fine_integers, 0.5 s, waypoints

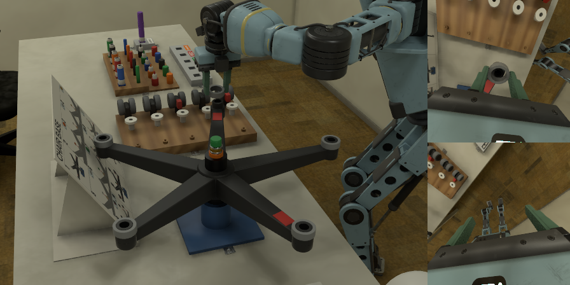R 402 -159 455, 0 0 -100, 0 -100 0, 110. L 494 368 188, 7 -12 -99, -86 -52 0, 43. Base. Camera 181 1631 803, 21 -83 -52, -97 -24 0
40184,-15878,45456,31413,3,19,11000,49365,36798,18757,26707,-15032,1809,4300,0,0,0

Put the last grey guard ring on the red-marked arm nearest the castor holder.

40182,-15876,45454,31412,5,21,11000,48778,37605,18131,26722,-15019,1668,3752,3,24,0
